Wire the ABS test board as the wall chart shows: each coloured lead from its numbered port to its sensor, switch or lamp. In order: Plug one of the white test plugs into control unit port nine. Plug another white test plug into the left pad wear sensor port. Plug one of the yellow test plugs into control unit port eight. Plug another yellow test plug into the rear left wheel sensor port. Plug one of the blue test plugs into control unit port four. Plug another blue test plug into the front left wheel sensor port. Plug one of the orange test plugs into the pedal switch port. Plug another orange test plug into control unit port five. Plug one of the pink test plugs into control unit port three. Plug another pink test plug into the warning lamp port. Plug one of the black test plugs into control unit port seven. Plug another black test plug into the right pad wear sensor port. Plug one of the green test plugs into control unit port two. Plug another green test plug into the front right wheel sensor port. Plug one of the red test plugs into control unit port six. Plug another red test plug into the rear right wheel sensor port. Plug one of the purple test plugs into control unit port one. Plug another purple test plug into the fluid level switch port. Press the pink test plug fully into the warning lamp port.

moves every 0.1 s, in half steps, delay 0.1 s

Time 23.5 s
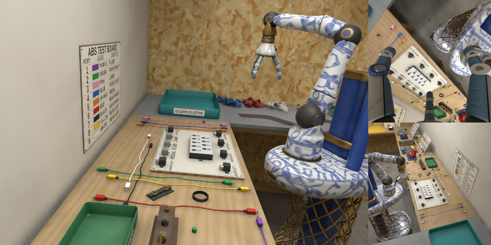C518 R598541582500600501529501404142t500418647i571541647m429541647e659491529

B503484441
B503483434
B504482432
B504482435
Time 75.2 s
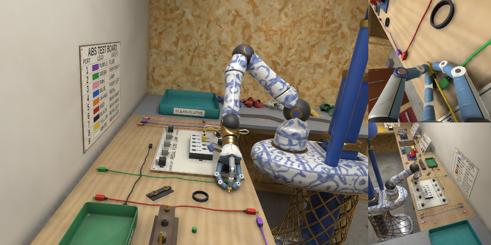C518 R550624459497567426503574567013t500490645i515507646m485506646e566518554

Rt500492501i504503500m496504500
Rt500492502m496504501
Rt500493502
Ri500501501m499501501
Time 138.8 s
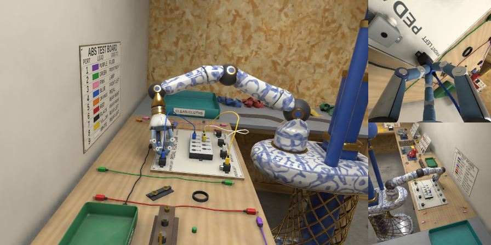C518 R486613493517585450527447420008t500492644i514506645m488505645e551540548

R500512500
R500518500t500510495i479491488m522491487
R500520500t500511494i477489486m525489484
R500520500t500512493i475487483m527487481
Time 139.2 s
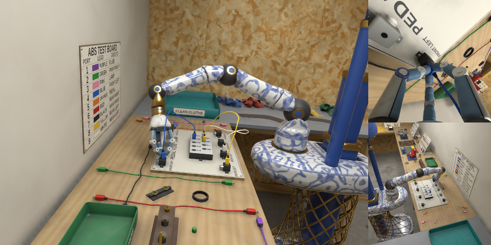C518 R486614494517585450527447420007t500495643i513508645m489506645e551540548

R500516500t500513491i475485482m527485480
R502510499
R502502499
R502502499
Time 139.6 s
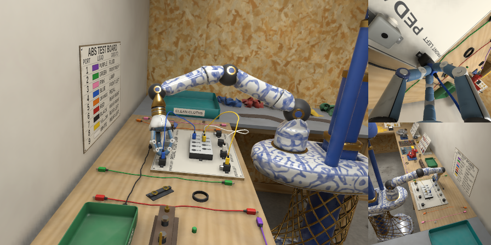C518 R486614493517585450527447420006t500495642i514507645m489506645e551540548

Rt500513491i474487482
hold
hold
R500500500
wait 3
Rt500509495i484493491m517491490
Rt500501499i497499499m503498499
Rt500499500i501500500m499500500
Rt500499500i501500500m499500500
Rt500498500i501501500m499501500
Rt500497500i501501500m499501500
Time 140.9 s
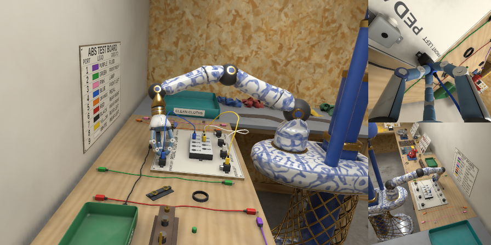C518 R486614494517585450527447419011t500493643i516507646m486506646e551540548

Rt500491502i504503500m496503500
Rt500490502i505504500m496504500
Rt500491502i503503500
Rt500495502i500501501
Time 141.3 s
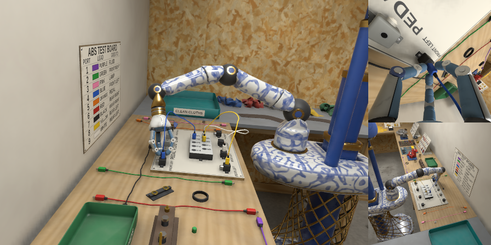C518 R486614493517585450527447419024t500482645i520511646m483510646e551540548

Rt500497502
Rt500498501
R500496503500496503500
R497484509499486508500
R495470518496476515500
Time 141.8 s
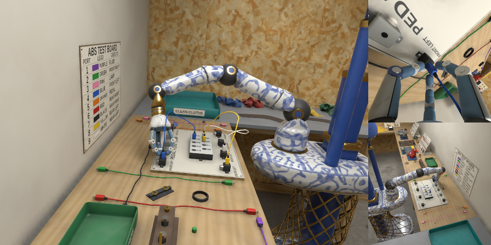C518 R486613494517585450530447420026t500479646i519511647m482510646e551540548

R492462523492464520500
R491458526491454526500
R488456525490446531500
R487454526488440535500
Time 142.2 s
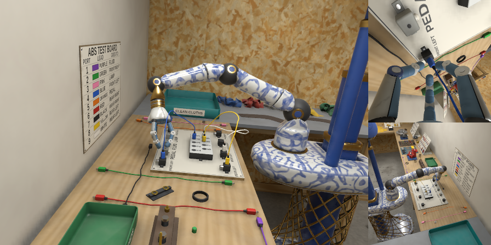C518 R484605499517585450560451437026t500479646i519511647m482510646e552539550

R484452526486438536500
R487438524490442534500
R491408516498458526500
R498386511515482514500
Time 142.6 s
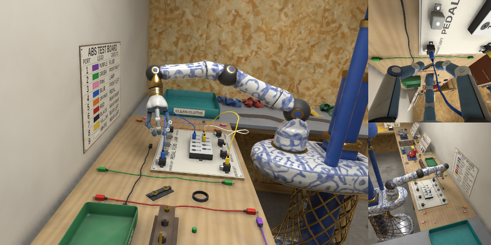C518 R481592505516586451591468473026t500479646i519511647m482510646e552539548

R506386513537510501500
R520404525549534493500
R537442550539548485500
R550474575526554482500
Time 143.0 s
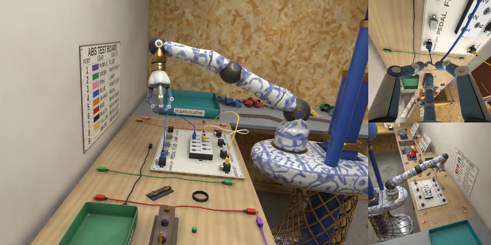C518 R483570510512596473587477456026t500479646i519511647m482510646e555530540

R559490595520560479500
R565496604520566476500
R568498611519570475500
R569500613520572476500
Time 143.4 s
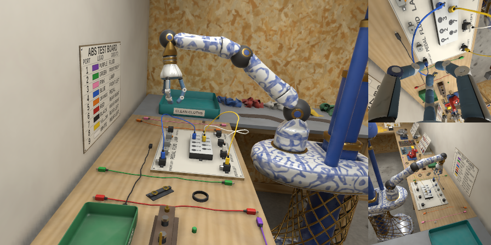C518 R497568531516597481553475419026t500479646i519511647m482510646e568515553

R569500613521570478500
R569498613522570480500
R568498611524570478500
R569500613524570478500
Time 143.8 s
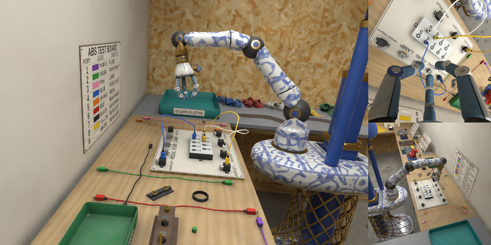C518 R512568556522596485500485401026t500479646i519511647m482510646e580507559

R568500611525570480500
R568500611528568481500
R569500613529568482500
R569500613530568484500
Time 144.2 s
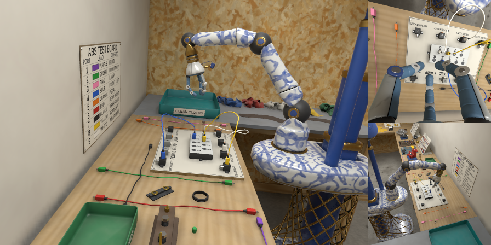C518 R527569580530595490450506414026t500479646i519511647m482510646e586504562

R568502611532568483500
R564508606533568482500
R549538585535562473500
R533576562535554463500
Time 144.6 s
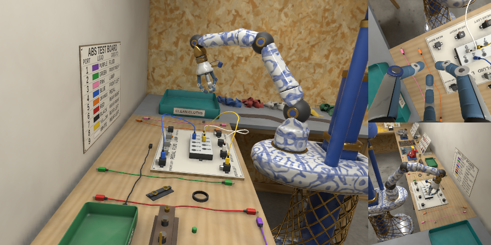C518 R541570604538592494417531454026t500479646i519511647m482510646e586506567

R512610535533546453500
R501632512531536449500e407602528
R498634501527526455500
R503620498520516466500
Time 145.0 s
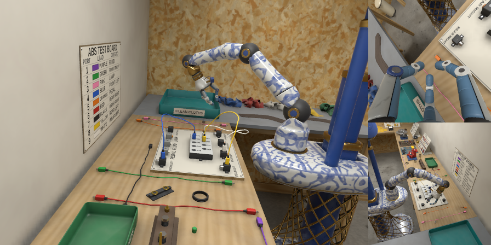C518 R545594610566575497425565491026t500479646i519511647m482510646e569526573

R510598498513508481500
R514578500
R512554499502500499500
R507536500
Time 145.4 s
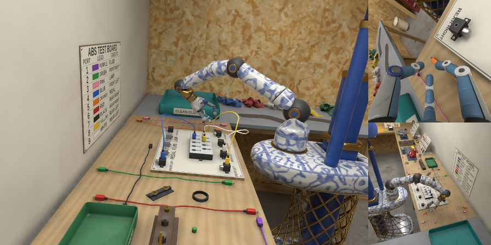C518 R548614610575566499434575501026t500479646i519511647m482510646e563536574

R504520499
hold
hold
hold
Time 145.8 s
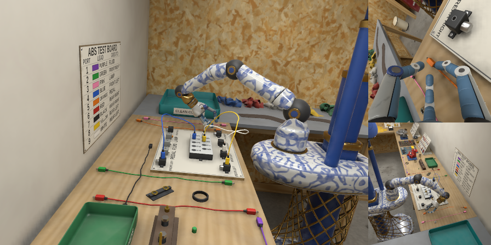C518 R549618610575566499434575501026t500479646i519511647m482510646e563536574

hold
R506506501
R514514502500496500500
R519522503501494502500
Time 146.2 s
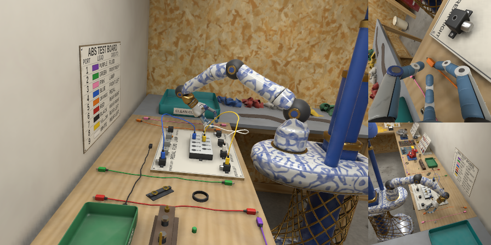C518 R550619610575566500434575500026t500479646i519511647m482510646e563536575

R522524504500494503500
R524524503
R523520501
R517512500
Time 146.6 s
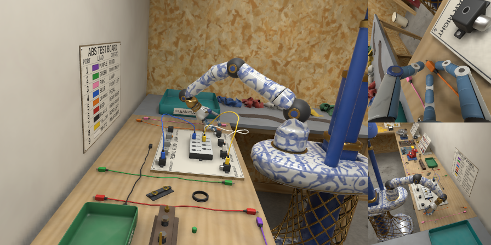C518 R555624611574567501433574498026t500479646i519511647m482510646e565534575

R511506502
R506504501
Rm499501501
hold
Ri500502501
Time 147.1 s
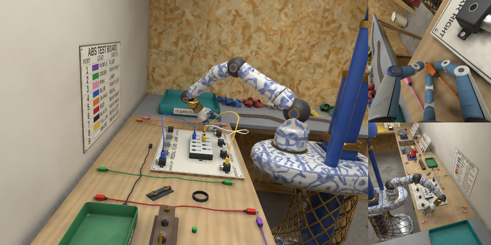C518 R556625611574567502433574498024t500479646i518509646m482509646e565534575

Rt500502500i498501501m501501501
Rt500505500i496499500m504499500
Ri495499500m504499500
Rt500505500i495499500m504499500
Rt500505500i496499500m504499500
Rt500505500i500501500m500501500
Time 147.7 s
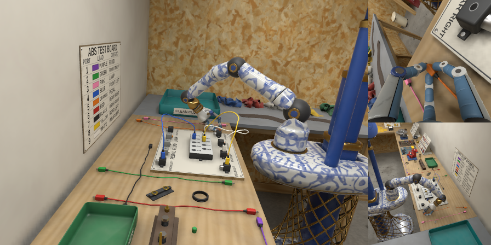C518 R557625611574567501433574498015t500486646i514507647m485507647e565534575

Rt500505500
Rt500502499i494498498m505498498
Rt500508495i485492492m515493493
Rt500515490i475487484m524487485
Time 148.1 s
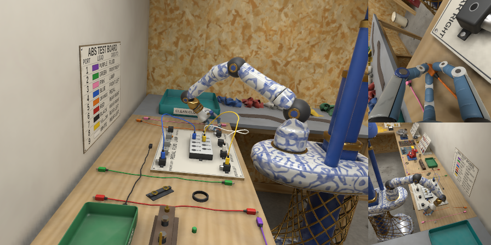C518 R557625611574567501433574498010t500490645i513506646m486506646e565534575

Rt500518488i472485479m528486480
hold
Rt500515491i472488480m528488480
Rt500514491
hold
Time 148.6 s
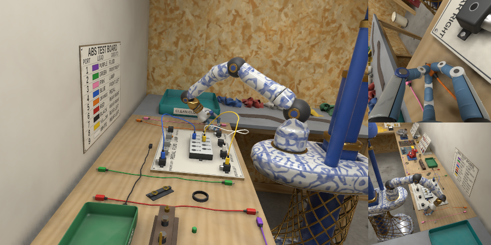C518 R557625611574567501433574498006t500493643i512504646m487504645e565534575

R500496500
R500480500
R500462500
R497446495502500503500
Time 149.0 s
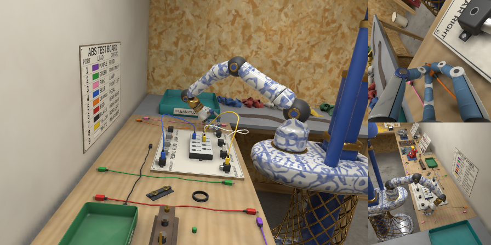C518 R557621611574567502433574498006t500493643i512504646m487504645e566531575

R493436490503500505500
R488426479506502508500t500513492i471489479
R484418470509504513500
R478410462511506516500m529489479
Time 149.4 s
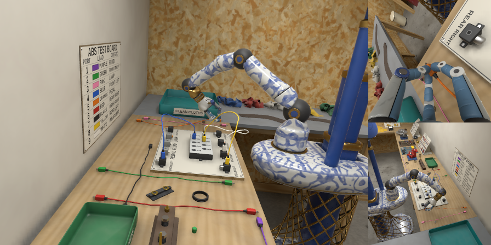C518 R554606607569572504428569503006t500493643i512504646m487504645e572520568

R475402457513506518500
R470394450513508522500
R464390442515510526500
R456400426517510532500
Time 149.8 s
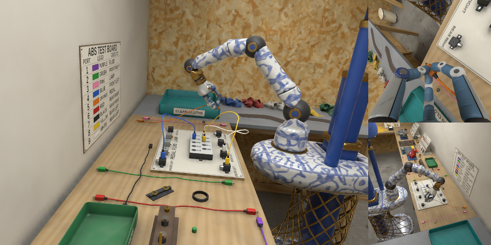C518 R547583596556582509417554514006t500493643i512504646m487505645e582505557

R446420411518512536500
R438452397519514538500t500512493i470489478
R431478387519516541500
R428492382517516542500
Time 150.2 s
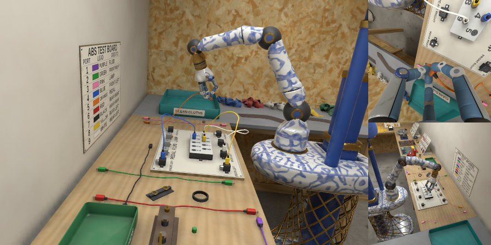C518 R533572574531593518408525529006t500493643i512504646m487505645e591497545

R427498385515516543500
R427500385515516543500m530489478
R428500382514516544500
R428502382510516546500
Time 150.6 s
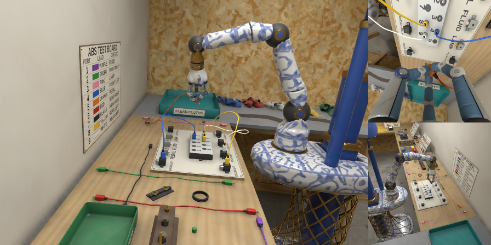C518 R516571549504596528409492541006t500493643i512504646m487505645e594495535

R426502383510516546500t500511494i469489478
R426504383509516548500
R427510385509514548500e480512460
R438536404508512546500
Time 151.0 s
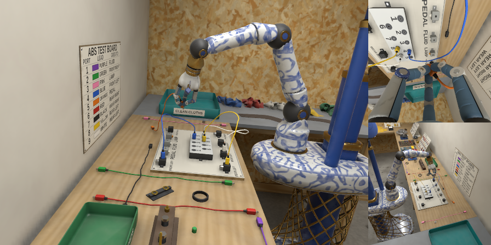C518 R500572523475590535423460550006t500493644i512505646m487505645e591497526

R451568427506512544500
R473590458502508535500
R493600486502504523500t500510494i469489477m531490477
R498596501500502514500
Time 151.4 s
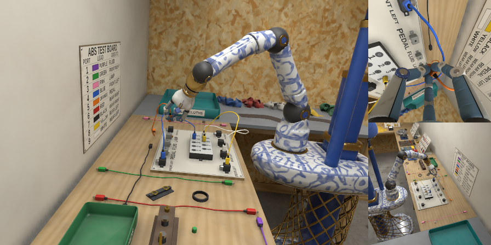C518 R493589513457581540440441554006t500493644i512504646m488505645e586501518

R500586503500500507500
R501574504
R500562503
R493548505
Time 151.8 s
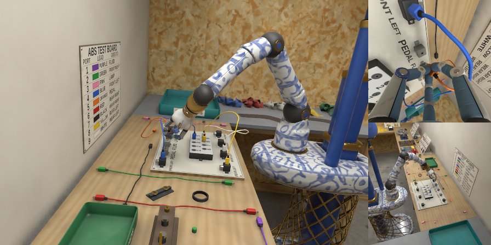C518 R493606513455580540441440554006t500493644i512504646m488505645e580506513

R487532506t500509495i468489476
R485516506
R487506506
R493502505
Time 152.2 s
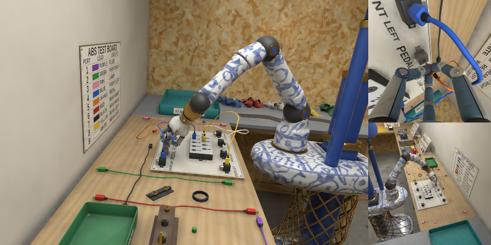C518 R490610514455580540441440554006t500493644i512504646m488505645e577508512

R497498502501500502500
hold
R500500500
Rt500508496m532490477
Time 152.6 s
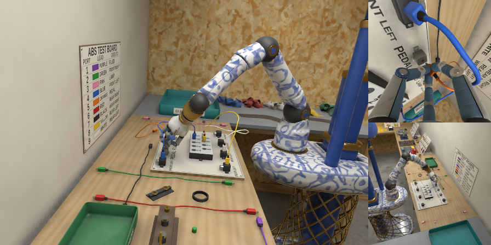C518 R490610514454579540442439554006t500493644i512504646m488505645e577509512

hold
hold
R503498498498500497500
R506500498495500496500
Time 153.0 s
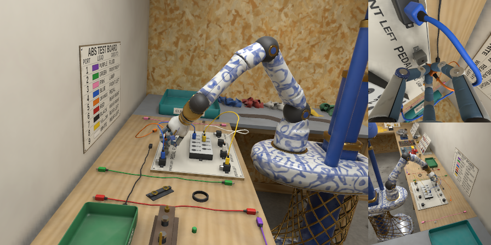C518 R490610514455580540441440554006t500493644i512504646m488505645e577509512

R503504500t500508496
R502510499i467490475
R500514500
R500514500
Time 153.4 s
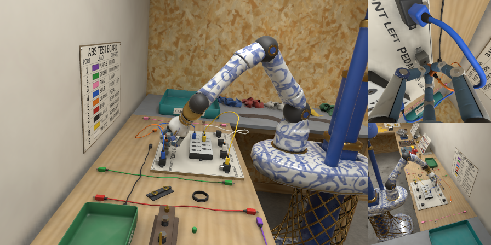C518 R490612514456581539441441555006t500493644i512504645m488505645e576509513

R500514500t500507496i468490476
R500518500
R500524503
R500526503t500506497
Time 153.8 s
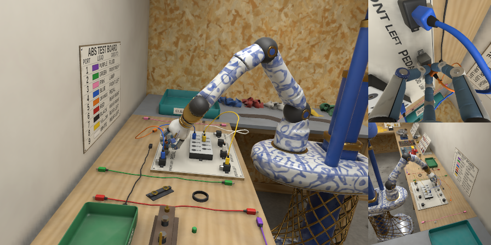C518 R490614514455581539441441555006t500494643i512505645m488506645e575510511

R498524501t500505498
Rt500514491i473486481m527486481
R498508501
R498502501t500513491i473485480
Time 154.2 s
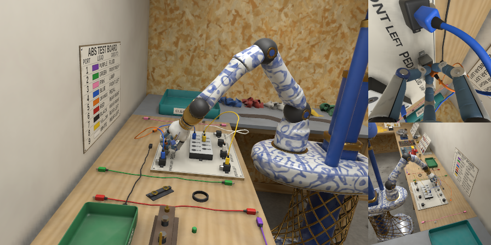C518 R491615514455580539441441555005t500495643i512506645m488506645e575510511

R500500503
hold
Rm527487481
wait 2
Rt500507496i485493492m515493492
Rt500500501i499500500m501500500
Rt500499500i501500500m499500500
Rt500499500i501501500m499501500
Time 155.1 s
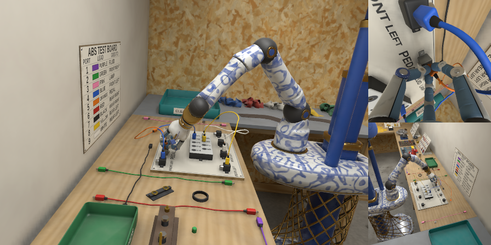C518 R491615514456581539441441555009t500493644i514506646m486506646e575510511

Rt500498499i501501499m499501499
R498502501t500497500i502501500m498501500
Rt500489502i504504500m495504500
Rt500486503i504505501
